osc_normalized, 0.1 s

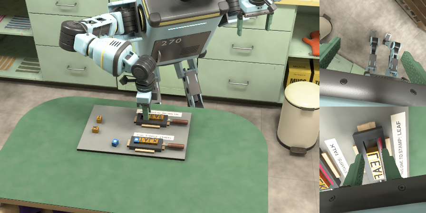R 517 -280 54, 0 2 -100, -90 44 0, 32. L 384 198 246, 0 0 -100, 0 -100 0, 110. Camera 1794 -603 1181, -74 22 -64, 29 96 -2

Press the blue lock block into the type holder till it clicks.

[0.029, -0.052, 0.009, -0.001, 0.006, -0.032, 0.42, 0.000, 0.000, 0.000, 0.000, 0.000, 0.000, -1.00]
